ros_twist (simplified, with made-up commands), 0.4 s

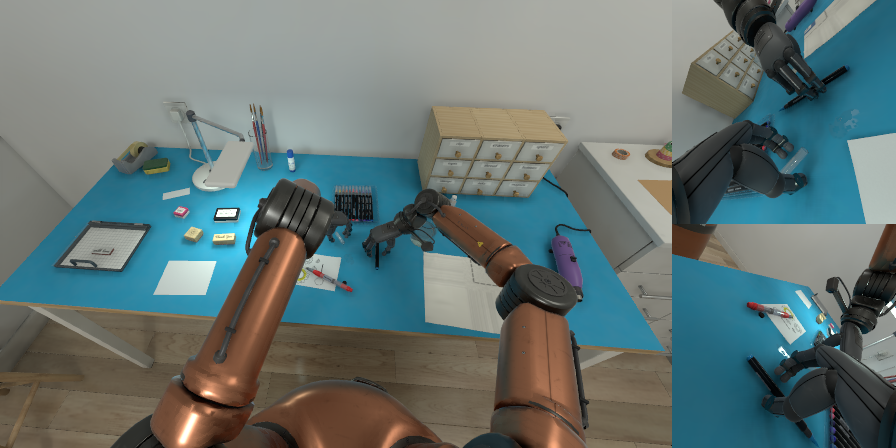R 550 -77 765, -4 8 -100, -9 99 8, 28, tips 13 19 104, 20 60 105, 6 60 105, -8 34 55. L 601 37 765, 4 -7 -100, -53 85 -8, 30, tips 12 -17 105, 20 -59 105, 5 -60 105, -8 -34 56. Camera 58 6 1459, 65 5 -76, 8 -100 0

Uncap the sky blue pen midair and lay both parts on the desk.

right_twist: {linear: {x: -0.017, y: -0.014, z: 0.089}, angular: {x: 0.11, y: -0.02, z: -0.08}}
right_gripper: {position: 0.049}
right_thumb: {thumb_x: 0.001, thumb_y: -0.026, thumb_z: 0.000}
right_index: {index_x: 0.000, index_y: 0.026, index_z: 0.000}
right_middle: {middle_x: 0.000, middle_y: 0.026, middle_z: 0.000}
right_ring: {ring_x: 0.000, ring_y: 0.000, ring_z: 0.000}
left_twist: {linear: {x: -0.023, y: 0.010, z: 0.091}, angular: {x: -0.13, y: -0.08, z: 0.01}}
left_gripper: {position: 0.048}
left_thumb: {thumb_x: 0.003, thumb_y: 0.024, thumb_z: 0.000}
left_index: {index_x: 0.000, index_y: -0.025, index_z: 0.000}
left_middle: {middle_x: 0.000, middle_y: -0.026, middle_z: 0.001}
left_ring: {ring_x: 0.000, ring_y: 0.000, ring_z: 0.000}
